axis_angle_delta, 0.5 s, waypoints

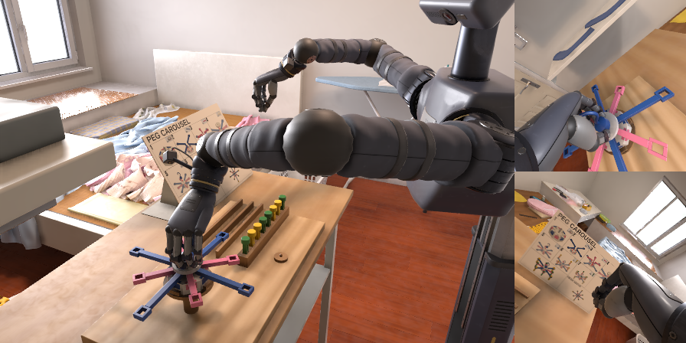R 546 -307 1147, 14 -2 -99, 98 -17 14, 0, tips 14 39 123, 22 48 125, 4 50 125, -12 51 122, -28 53 109. L 594 291 999, 0 0 -100, -25 -97 0, 22, tips 16 -29 124, 21 -66 125, 3 -66 125, -13 -61 122, -28 -63 109. Base. Camera 328 914 1486, 17 -89 -41, -98 -19 0

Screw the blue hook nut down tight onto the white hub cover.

right position: 0.0 0.0 0.0; rotation: -0.96 -0.30 0.02 0.1; thumb: 0.1 0.4 -0.1; index: 0.0 0.3 0.0; middle: 0.0 0.0 0.0; ring: 0.0 0.1 0.0; little: 0.0 0.0 0.0
left position: -0.2 0.0 -0.1; rotation: 0.00 0.00 -1.00 60.3; gripper: 0.6; thumb: -0.1 -1.1 -0.3; index: 0.0 0.8 -0.2; middle: 0.0 0.4 -0.1; ring: 0.0 0.1 0.0; little: 0.0 0.0 0.0
base: 0.0 0.0 0.0
